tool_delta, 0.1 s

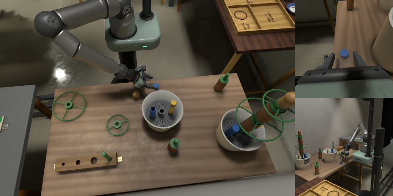R 38 912 565, 74 66 12, 16 0 -99, 60. Camera 980, 1 89 45, 100 -1 0

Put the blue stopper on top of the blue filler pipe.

R498500506500500500500
